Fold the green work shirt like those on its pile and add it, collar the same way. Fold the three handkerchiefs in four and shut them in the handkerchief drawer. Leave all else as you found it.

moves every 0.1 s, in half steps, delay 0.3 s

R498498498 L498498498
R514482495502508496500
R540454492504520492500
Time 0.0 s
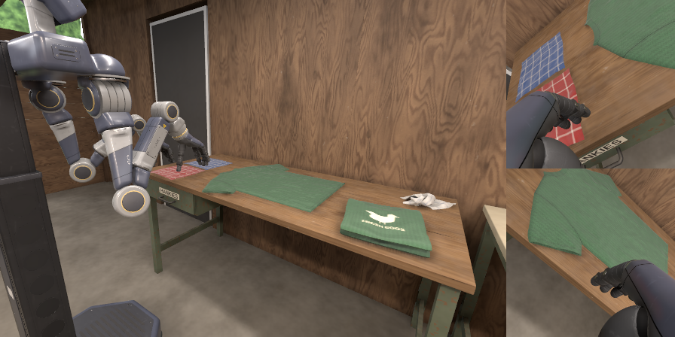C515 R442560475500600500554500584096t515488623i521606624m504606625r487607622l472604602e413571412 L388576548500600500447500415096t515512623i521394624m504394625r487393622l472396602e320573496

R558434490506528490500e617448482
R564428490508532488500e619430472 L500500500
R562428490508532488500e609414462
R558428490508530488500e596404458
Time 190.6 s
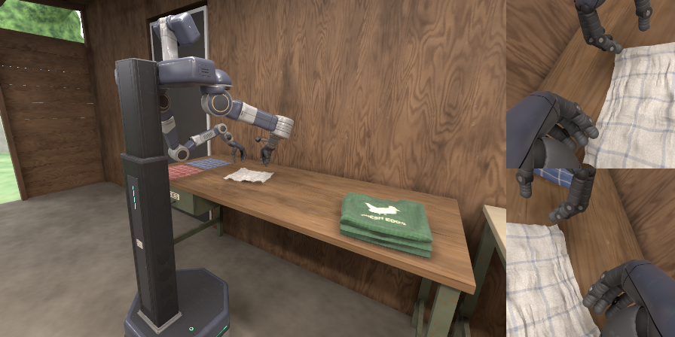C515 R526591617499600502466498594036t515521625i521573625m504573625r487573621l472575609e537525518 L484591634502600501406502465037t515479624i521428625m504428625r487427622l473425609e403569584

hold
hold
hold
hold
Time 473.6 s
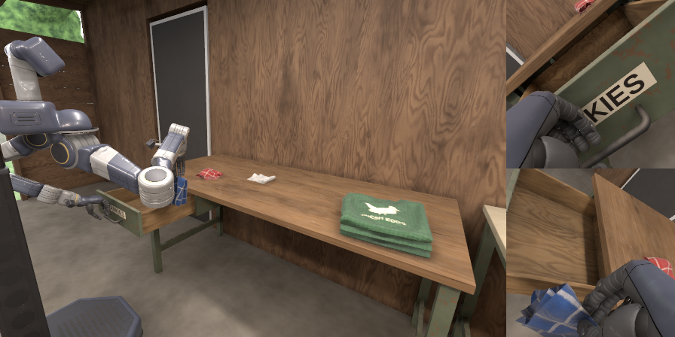C515 R416581500500600500455500589000t516541622i521556625m504557624r488553622l473555609e435558407 L321635516522594527442535426021t515471624i521435625m504435625r487435621l473432609e221570474

hold
R483498519500496500500
R471498537500490500500
R466498545500488500500
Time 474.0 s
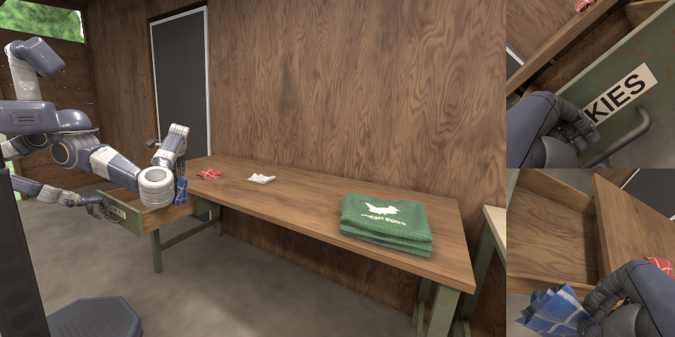C515 R416581500500600500455500589000t516541622i521556625m504557624r488553622l473555609e435558407 L321635516522594527442535426021t515471624i521435626m504435625r487435621l473432609e221570474

R466498547500490500500
R464498545500490500500e512486554
R466500545500490500500e510486554
R466504545500488500500e506494556
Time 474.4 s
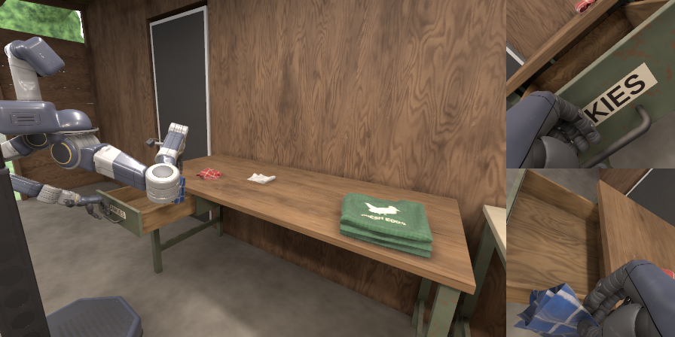C515 R410581508500600500449500586000t516541622i521556625m504557624r488553622l473555609e438557418 L321635516522594527442535426021t515471624i521435626m504435625r487435621l473432609e221570474

R466508547502486500500e502498558
R466510549502486500500
R466510549500488500500
R466510549500488500500
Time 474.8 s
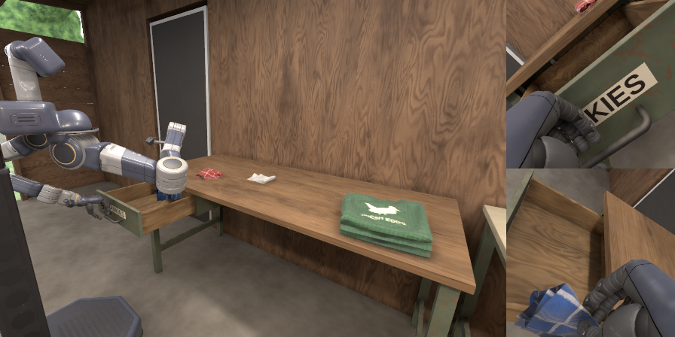C515 R402582520500600500441500580000t516541622i521556625m504557624r488553622l473555609e440555430 L322635516522594527442535426021t515471624i521435626m504435625r487435621l473432609e221570474

R466510549502486498500
R466510549502486500500
R468512547500488500500e488492554
R477524535500490500500
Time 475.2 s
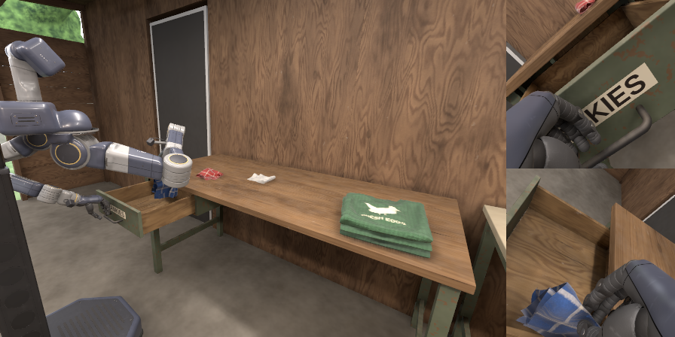C515 R396584530500600499434500575000t516541622i521556625m504557624r488553622l473555609e439555444 L321635516522594527442535426021t515471624i521435626m504435625r487435621l473432609e221570474

R485538521502494500500
R489546516502496500500
R489548516500496500500
R489548518500496500500
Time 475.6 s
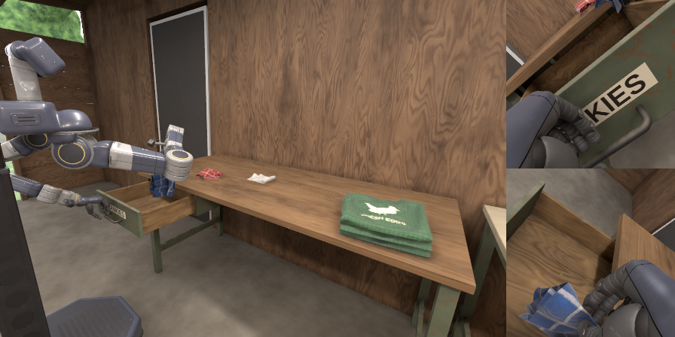C515 R390589539500600499427501569000t516541622i521556625m504557624r488553622l473555609e436556453 L321635516522594527442535426021t515471624i521435626m504435625r487435621l473432609e221570474

R487546518502496500500
R489546516502496500500e489514514
R489542514500496500500e489512516
R494526508
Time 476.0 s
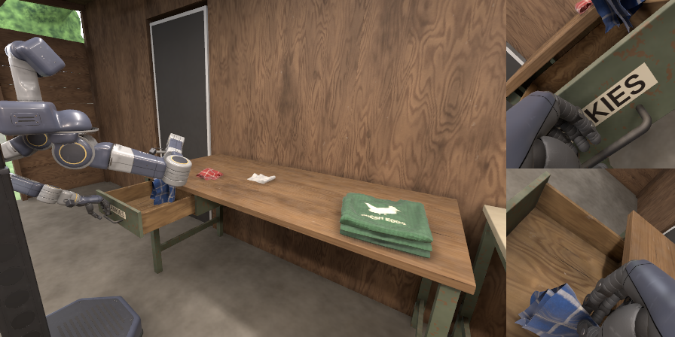C515 R388601543500600500425500566000t516541622i521556625m504557624r488553622l473555609e433562456 L321635516522594527442535426021t515471624i521435626m504435625r487435621l473432609e221570474

hold
R500498500502498498500
hold
R498498498500500500500
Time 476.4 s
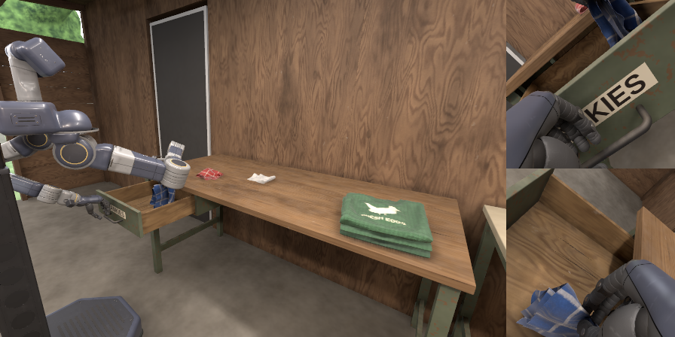C515 R387607546500600499424500565000t516541622i521556625m504557624r488553622l473555609e431564458 L321635516522594527442535426021t515471624i521435626m504435625r487435621l473432609e221570474

hold
hold
hold
hold
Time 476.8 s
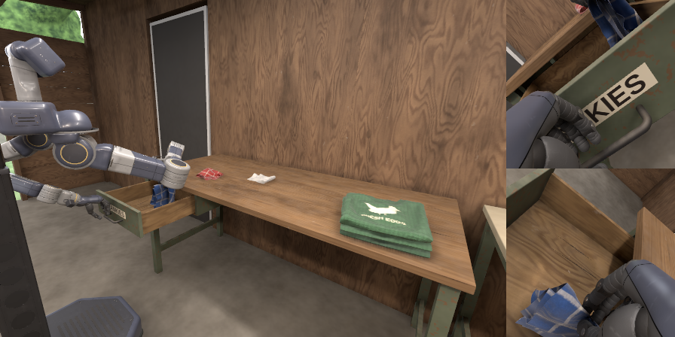C515 R386607546500600500424500565000t516541622i521556625m504557624r488553622l473555609e431564458 L321635516522594527442535426021t515471624i521435626m504435625r487435621l473432609e221570474

hold
hold
hold
R500502500
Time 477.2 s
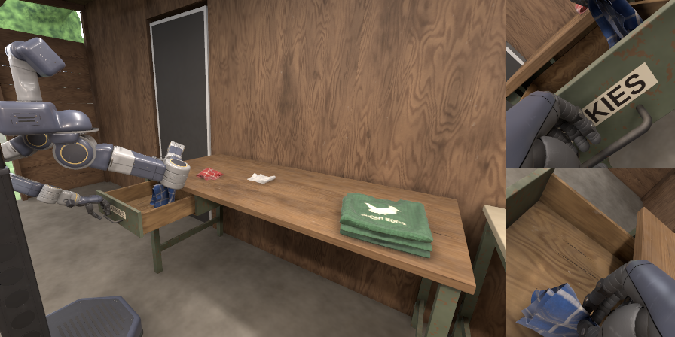C515 R386607546500600500424500565000t516541622i521556625m504557624r488553622l473555609e431564458 L321635516522594527442535426021t515471624i521435626m504435625r487435621l473432609e221570474

R496518502
R492536504502500502500
R490534506
R490522508
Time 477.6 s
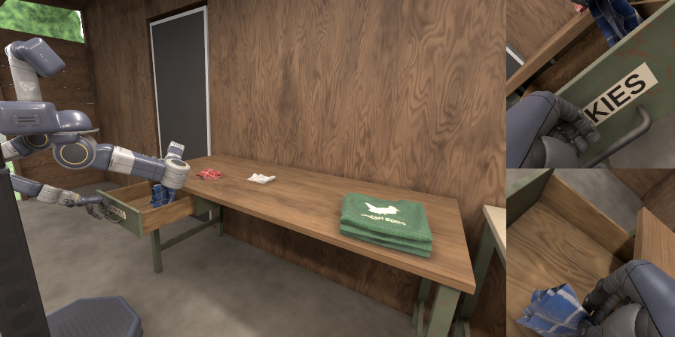C515 R386608546500600500424500565000t516541622i521556625m504557624r488553622l473555609e431565459 L321635516522594527442535426021t515471624i521435626m504435625r487435621l473432609e221570474

R488516508
R486516507
R486516509
R486518509498500498500
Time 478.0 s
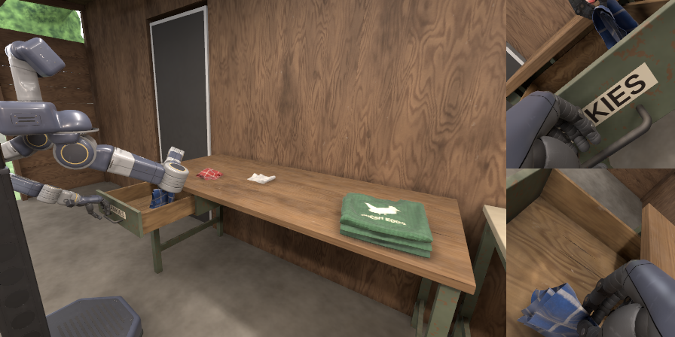C515 R384615548499600501424499564000t516541622i521556625m504557624r488553622l473555609e429568460 L321635516522594527442535426021t515471624i521435626m504435625r487435621l473432609e221570474

R484518509498500496500
R482518511498500496500
R479516513496500496500e487490528
R481518515496500494500
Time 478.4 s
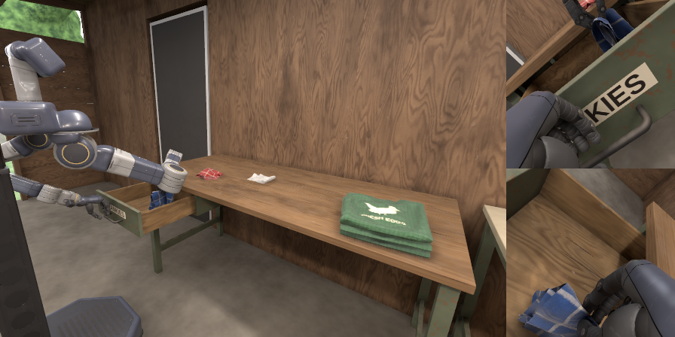C515 R381619550501600499424501565000t516541622i521556625m504557624r488553622l473555609e426569463 L321635516522594527442535426021t515471624i521435626m504435625r487435621l473432609e221570474

R479518515494500492500
R477520513494500492500
R477518515494500492500
R477518515494500492500
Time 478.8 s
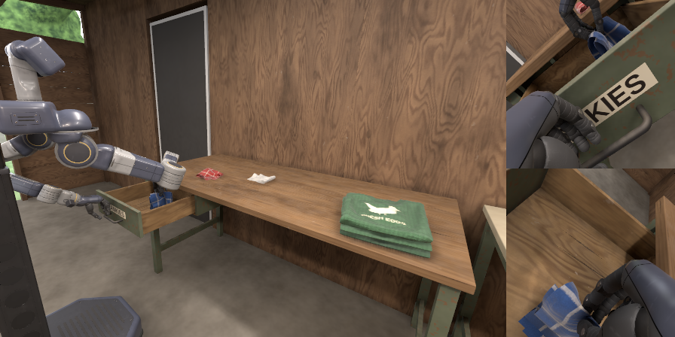C515 R377623553504600496424505564000t516541622i521556625m504557624r488553622l473555609e423567469 L321635516522594527442535426021t515471624i521435626m504435625r487435621l473432609e221570474

R477518515494500492500
R477518517494500492500
R477518517492500492500
R477520515492500492500
